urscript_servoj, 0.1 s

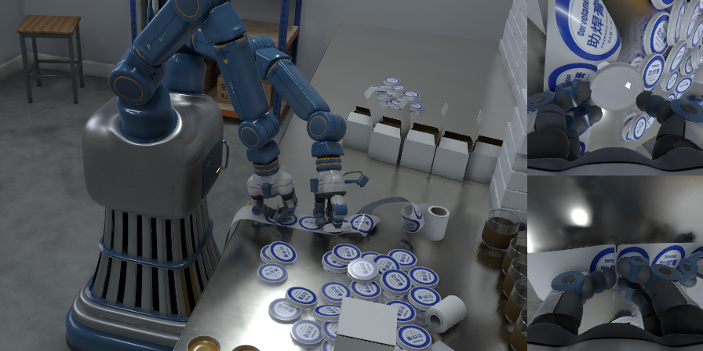R joints 3 31 -23 122 -2 8 -24, 432 -315 14, 26 1 -97, 97 3 26, 0, tips 0 -11 106, 15 11 111, -15 11 111. L joints -41 89 -13 35 20 38 140, 567 -340 36, 24 -52 -82, 33 -75 57, 44, tips 0 36 108, 17 -35 110, -17 -27 108. Torso joints 69. Camera 639 -1519 803, -17 85 -49, 97 23 6
servoj([0.0530, 0.5457, -0.4053, 2.1219, -0.0283, 0.1413, -0.4176]) # right
rq_move(255) # right
set_thumb([0.000, -0.011, 0.106]) # right
set_index([0.015, 0.011, 0.111]) # right
set_middle([-0.015, 0.011, 0.111]) # right
servoj([-0.7109, 1.5608, -0.2203, 0.6138, 0.3427, 0.6712, 2.4509]) # left
rq_move(156) # left
set_thumb([0.000, 0.036, 0.108]) # left
set_index([0.017, -0.035, 0.110]) # left
set_middle([-0.017, -0.027, 0.108]) # left
set_torso([0.069])

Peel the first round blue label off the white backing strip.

servoj([0.0609, 0.5375, -0.4047, 2.1424, -0.0319, 0.1280, -0.4225]) # right
rq_move(243) # right
set_thumb([0.000, -0.015, 0.108]) # right
set_index([0.015, 0.012, 0.110]) # right
set_middle([-0.015, 0.012, 0.110]) # right
servoj([-0.7064, 1.5674, -0.2162, 0.6079, 0.3444, 0.6697, 2.4457]) # left
rq_move(189) # left
set_thumb([0.000, 0.029, 0.105]) # left
set_index([0.016, -0.027, 0.107]) # left
set_middle([-0.016, -0.025, 0.107]) # left
